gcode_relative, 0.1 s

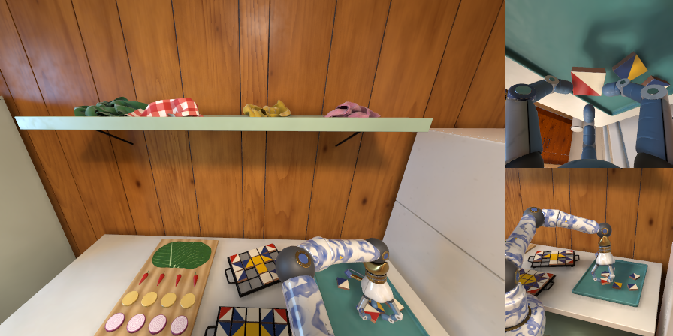R 458 -265 65, -19 -14 -97, 25 -96 9, 40, tips 0 -34 135, 25 16 134, -18 11 130. Base. Camera 33 154 768, 93 3 -35, 4 -100 0

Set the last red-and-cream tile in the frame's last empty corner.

G91 G1 X5.4 Y22.9 Z-0.1 A0.1 B-0.1 C-0.9 S25.8
M100 (thumb) 0.0 -1.4 0.4
